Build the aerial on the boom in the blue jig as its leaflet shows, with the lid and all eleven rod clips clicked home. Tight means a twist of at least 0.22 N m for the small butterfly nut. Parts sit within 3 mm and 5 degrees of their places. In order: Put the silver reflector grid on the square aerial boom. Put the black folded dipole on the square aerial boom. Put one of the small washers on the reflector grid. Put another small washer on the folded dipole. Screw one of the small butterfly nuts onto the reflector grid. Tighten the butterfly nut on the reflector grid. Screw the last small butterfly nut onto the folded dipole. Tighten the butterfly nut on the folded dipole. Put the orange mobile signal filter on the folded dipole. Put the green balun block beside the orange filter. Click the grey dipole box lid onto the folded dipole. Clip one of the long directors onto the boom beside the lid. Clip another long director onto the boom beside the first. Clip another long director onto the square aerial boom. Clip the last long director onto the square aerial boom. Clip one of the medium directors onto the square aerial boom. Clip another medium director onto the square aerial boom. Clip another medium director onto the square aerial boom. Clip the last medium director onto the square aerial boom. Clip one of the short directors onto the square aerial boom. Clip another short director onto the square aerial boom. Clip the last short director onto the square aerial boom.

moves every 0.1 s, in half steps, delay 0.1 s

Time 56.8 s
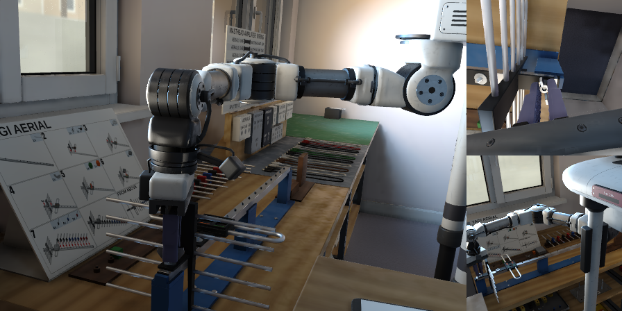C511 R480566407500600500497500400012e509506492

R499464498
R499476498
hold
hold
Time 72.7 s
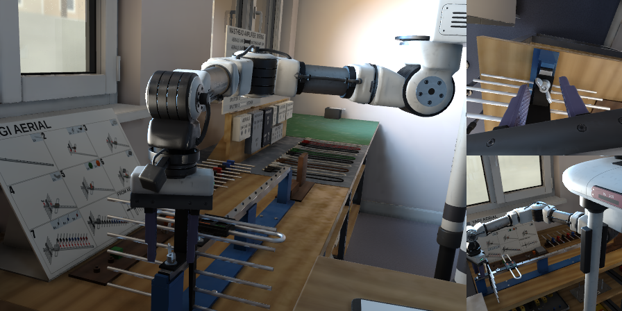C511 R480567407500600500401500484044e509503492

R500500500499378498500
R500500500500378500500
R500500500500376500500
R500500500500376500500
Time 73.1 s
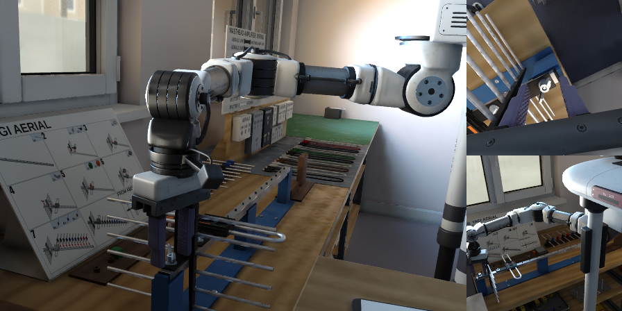C511 R480566407500600500450500414044e509503492

R500500500499376498500
R500500500499376498500
R500500500500378500500
R500500500500378500500
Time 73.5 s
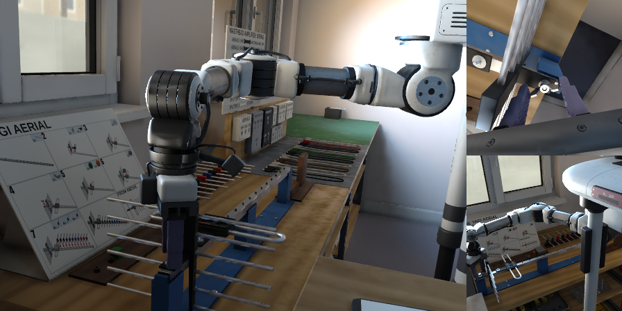C511 R480566407500600500536500407044e509504492

R500500500500402500460
R500500500500450500460
R500500500500486500460
hold
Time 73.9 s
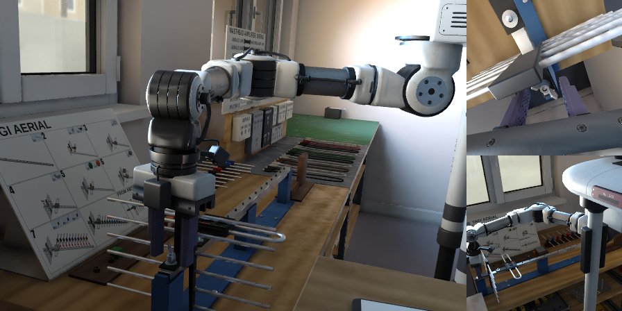C511 R480566407500600500586500448044e509504492

R500500500500500500466
hold
hold
hold
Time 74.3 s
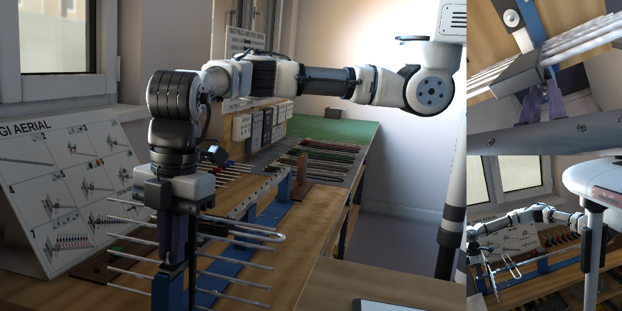C511 R480566407500600500586500449011e509504492

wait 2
R500500500500550500500
R500500500500600500500
R499500498500622500500e500506500
R499500498500624500500
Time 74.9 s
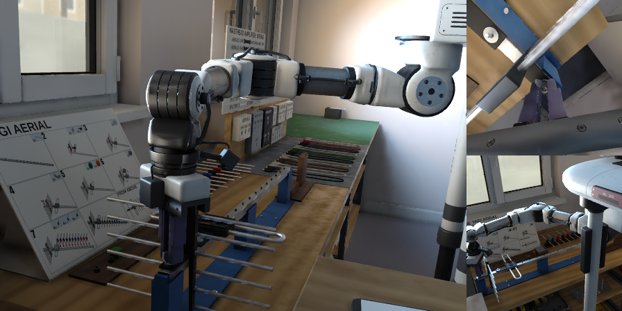C511 R480566407500600500555500417011e509503492

R499500498501624502500
R500500500501624502500
R500500500500624500500
R500500500500624500500
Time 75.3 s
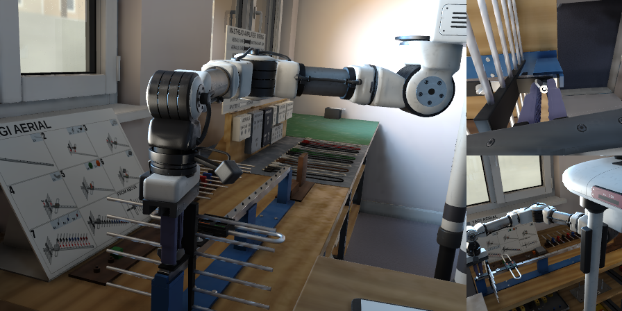C511 R480566407500600500470500405011e509504492

R498500501500624500500
R498500501503624500500
R498500501503624500500
R498500501501622502500
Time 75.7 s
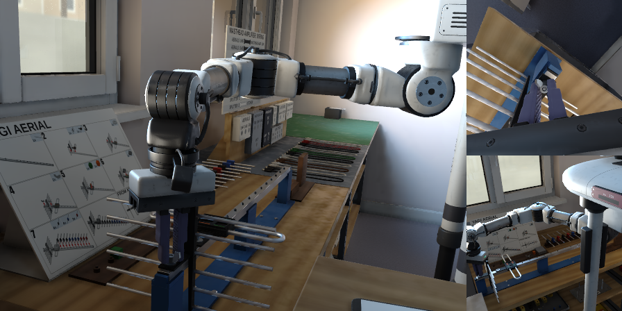C511 R479567407500600500407500464011e509503492

R498500501501622502500
R500500503501624502500
R500500503501624502500e499504498
R500500503500624500500
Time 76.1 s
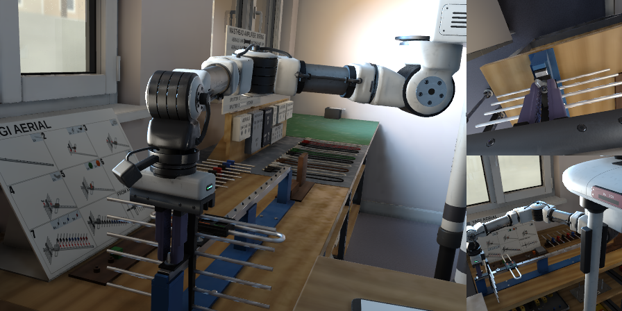C511 R479567407500600500413500549011e509502492

R500500503500624500500
R501500502502624499500
R501500502502624499500
R501500502503624500500
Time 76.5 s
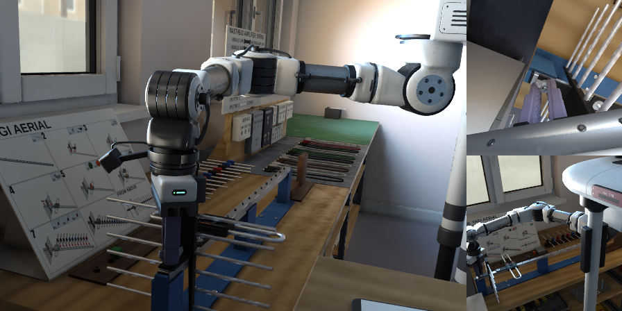C511 R479567407500600499484501599011e509502492

R501500502503624500500
R501500502500624500500
R501500502500624500500
R501500502500624500500
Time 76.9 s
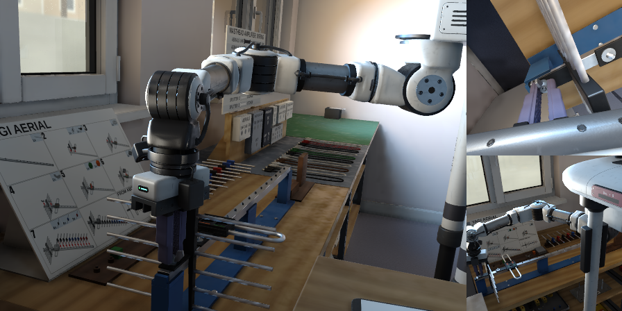C511 R479567407500600500567500575011e509501492

R503500500502624499500
R503500500502616499500
R503500500500574500500
R500500500500528500500
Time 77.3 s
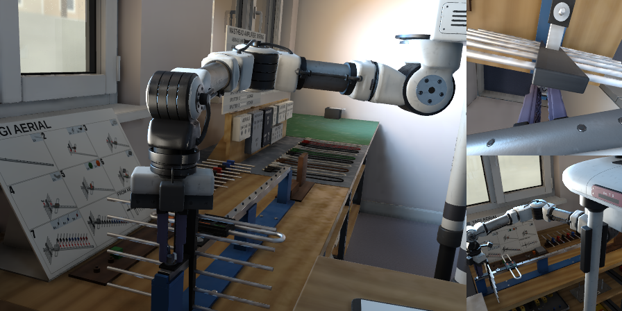C511 R480567407500600500600500500011e509499492

hold
hold
R500500500501500502533
hold
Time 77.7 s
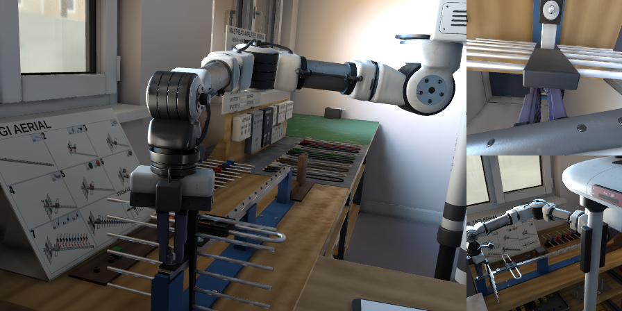C511 R480567407500600500600500495011e509499492

hold
hold
hold
R500500500
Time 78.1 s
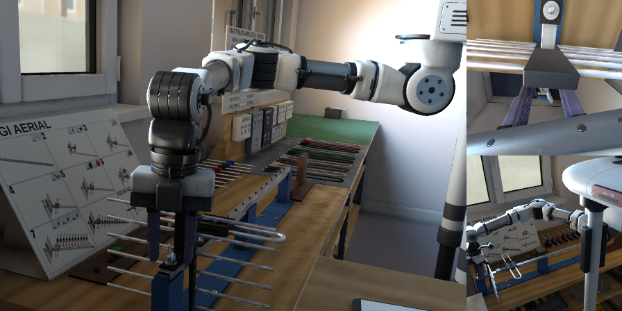C511 R480567407499600500600501495044e509499492

R500500500500492500500
R500500500499450498500
R500500500499406498500
R500500500500382500500
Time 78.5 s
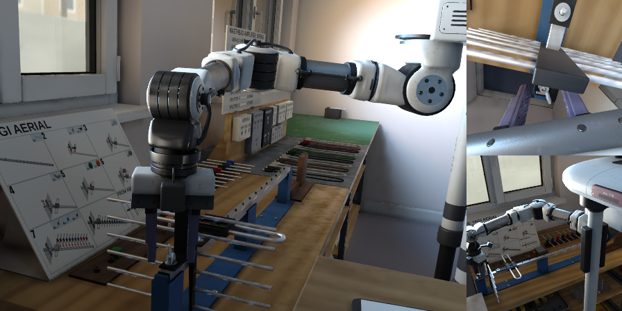C511 R480567407500600500598500519044e509499492

R500500500500378500500
R500500500500376500500
R500500500500376500500
R500500500500376500500
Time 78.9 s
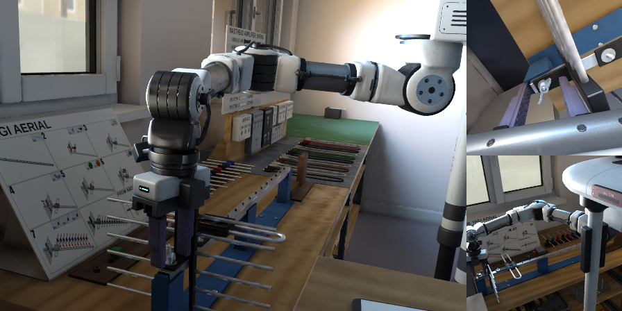C511 R480567407500600500548500588044e509500492

R500500500500376500500
R500500500500378500500
R500500500500378500500
R500500500499376498500
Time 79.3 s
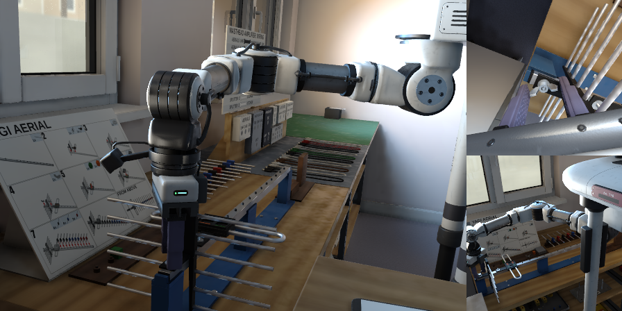C511 R480567407500600500462500593044e509501492

R500500500499376498500
R500500500500376500500
R500500500500376500500
R500500500500378500500
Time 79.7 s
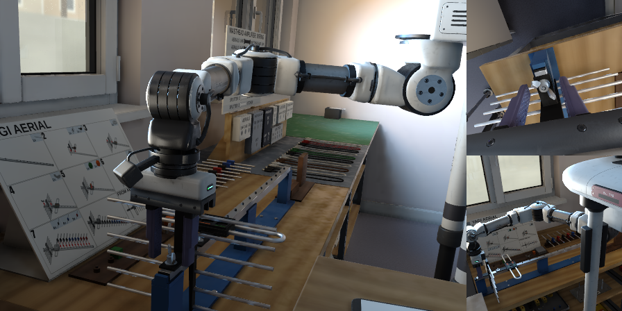C511 R480567407500600500404500529044e509502492

R500500500499378498500e499514498
R500500500499376498500
R500502500500376500500
R500500500500376500500
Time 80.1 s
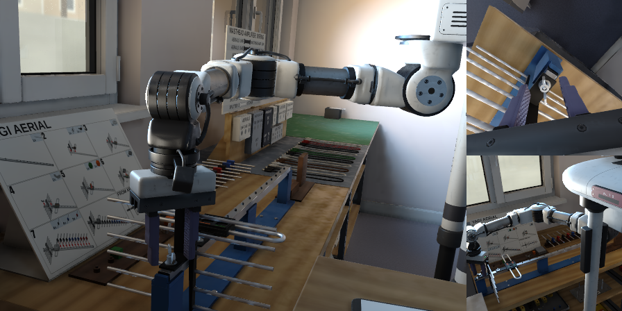C511 R480567407500600500417500444044e509504492

R500500500500376500500
R500500500499378498500
R500500500499378498500
R500500500500376500500
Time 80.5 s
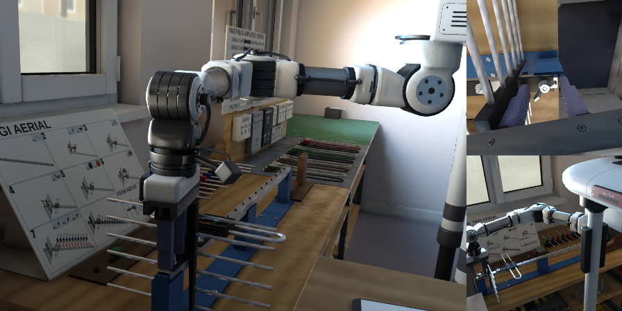C511 R480567407500600500491500400044e509504492

R500500500500376500500
R500500500500376500500
R500500500500386500460
R500500500500426500460
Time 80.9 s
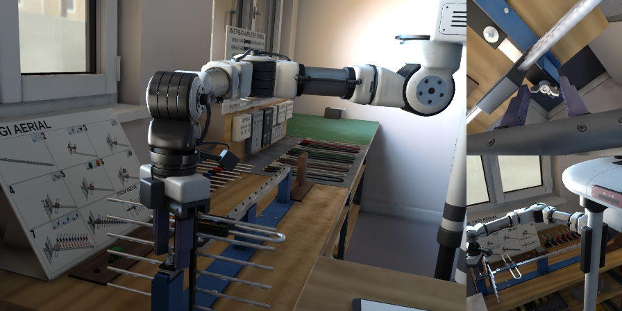C511 R480567407500600500572500431044e509504492

R500500500500470500460
R500500500500496500463
hold
hold
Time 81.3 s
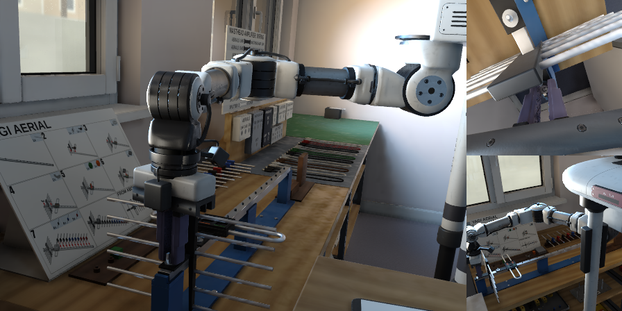C511 R480567407500600500586500448012e509504492

hold
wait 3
R500500500500548500500
R499500498500598500500
R499500498500622500500
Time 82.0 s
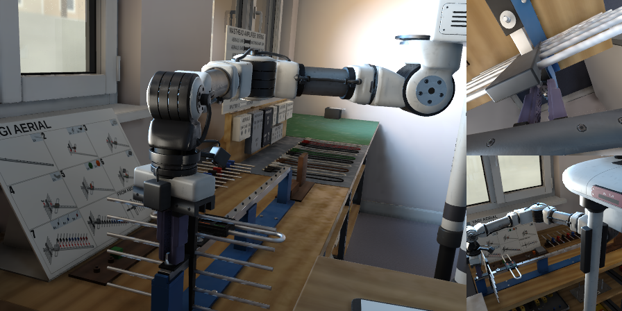C511 R480567407500600500579500438011e509504492

R499500498500624500500
R500500500500624500500
R500500500500622500500e499506498
R500500500500622500500
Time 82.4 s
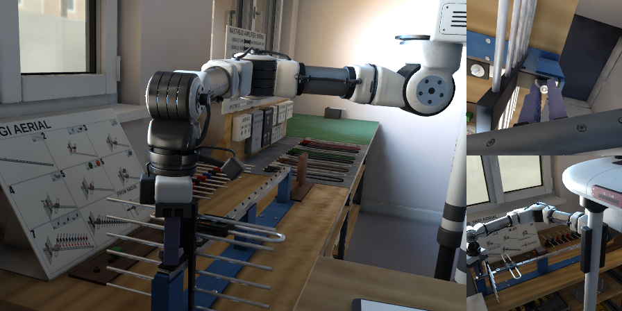C511 R480567407500600500502500400011e509503492

R500500500500624500500
R498500501501624502500
R498500501502624499500
R498500501502624499500
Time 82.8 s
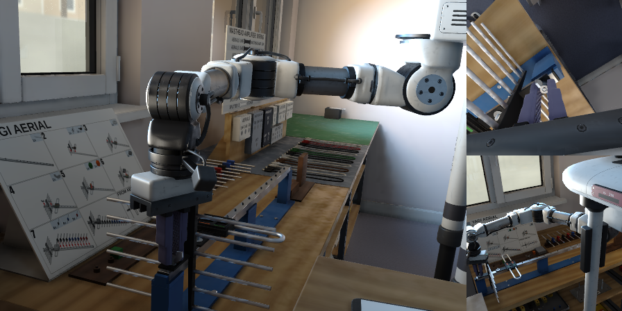C511 R479567407500600499424500435011e509504492

R498500501503624500500
R498500501503622500500
R500500503501622502500
R500500503501624502500
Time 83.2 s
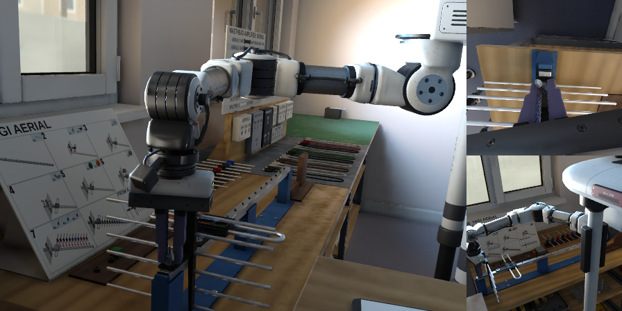C511 R479567407500600499402501518011e509503492

R500500503501624502500
R500500503502624499500
R501500502502624499500
R501500502503624500500
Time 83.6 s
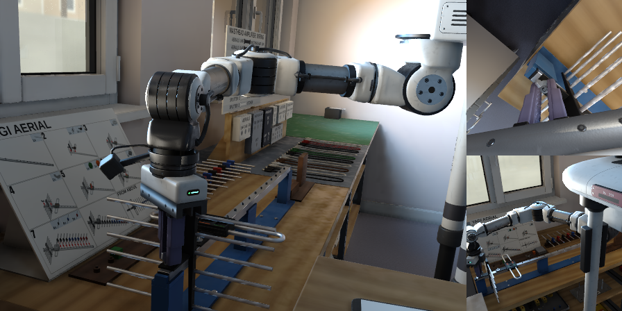C511 R479567407500600499452501588011e509502492

R501500502503622500500
R501500502500622500500
R501500502500624500500
R501500502502624499500e501502502
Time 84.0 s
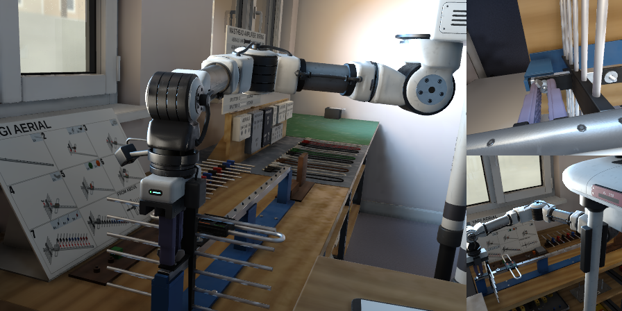C511 R479567407500600500538500593011e509501492

R503500500502624499500
R503500500502624499500
R503500500500614500500
R500500500500574500500
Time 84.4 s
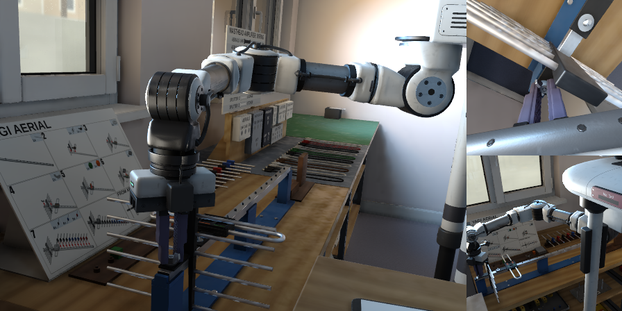C511 R479567407500600500596500529011e509500492

R500500500
hold
R500500500
R500500500500500500533
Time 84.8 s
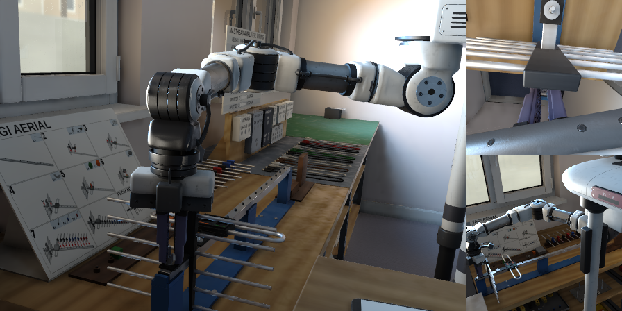C511 R480567407500600500600500497011e509500492

hold
hold
hold
hold
hold
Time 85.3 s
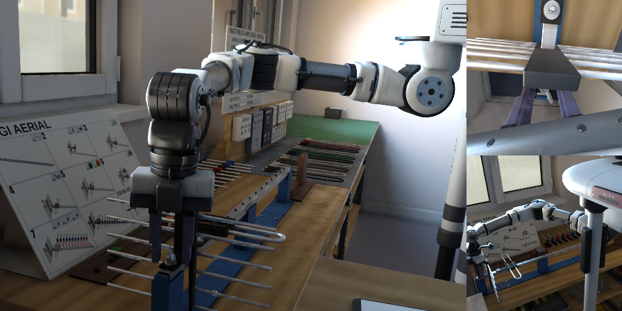C511 R480567407500600500600500497040e509500492

R500500500500492500500
R500500500500452500500
R500500500500406500500
R498500501500384500500
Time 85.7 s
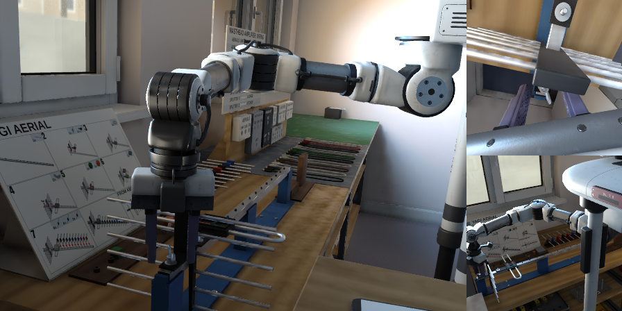C511 R480567407500600500598500519044e509500492

R498500501500378500500
R500500500500378500500
R500500497500378500500
R499500498500378500500
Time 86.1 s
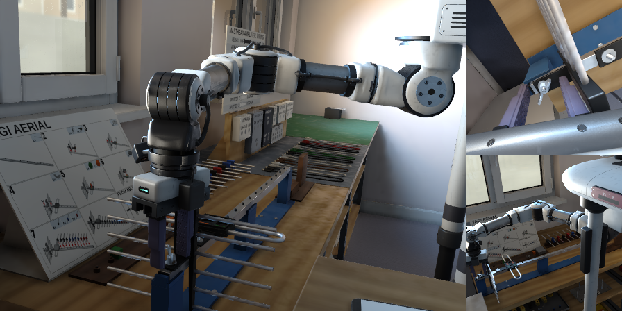C511 R479567407500600500548500588044e509501492

R500500500500378500500
R500500500500378500500
R500500500500378500500
R499500498499378498500
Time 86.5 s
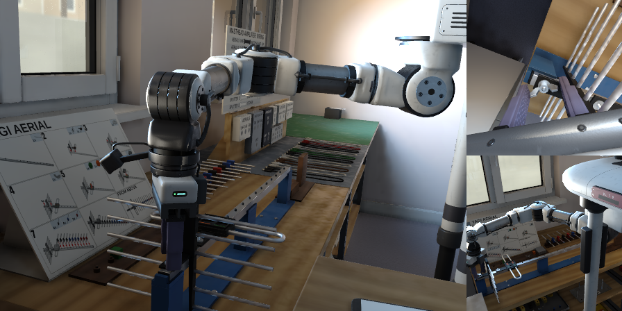C511 R479567407500600500463500593044e509502492

R500500500499386498460
R500500500500426500460
R500500500500472500460
R500500500500496500500
